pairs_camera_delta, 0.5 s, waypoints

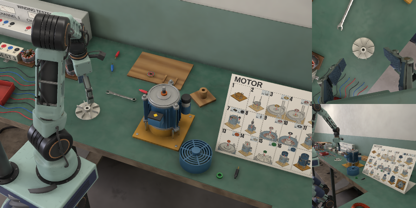R -272 -54 1760, 3 68 73, 38 67 -64, 113. Camera 1358, -2 -69 -73

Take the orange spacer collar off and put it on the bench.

position x=+73 y=-64 z=-101 rotation rx=-0.3 ry=-0.2 rz=+0.1 grip=-62
